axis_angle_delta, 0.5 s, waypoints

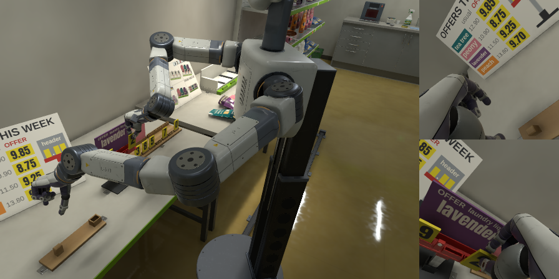R 516 -89 230, 15 -14 -98, 72 -66 21, 0, tips 15 38 124, 16 53 125, 6 45 63, -10 42 56, -22 42 51. L 706 250 192, 17 20 -97, -82 57 -2, 32, tips 15 -14 124, 15 -79 125, 6 -43 74, -10 -40 66, -21 -39 60. Base. Camera 382 920 831, -14 -84 -52, -99 12 8

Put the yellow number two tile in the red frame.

right position: 3.7 1.1 -1.2; rotation: 0.89 0.31 0.34 0.2; gripper: 0.0; thumb: 0.1 0.9 -0.3; index: 0.1 -0.9 -0.3; middle: 0.0 -0.1 0.0; ring: 0.0 -0.1 0.1; little: 0.1 -0.1 0.1
left position: 0.0 -0.1 0.0; rotation: 0.07 0.11 -0.99 0.4; gripper: 3.2; thumb: 0.0 0.0 0.0; index: 0.0 0.0 0.0; middle: 0.0 -0.1 -0.1; ring: 0.0 0.0 0.0; little: 0.0 0.0 0.0
base: 0.0 0.0 0.0
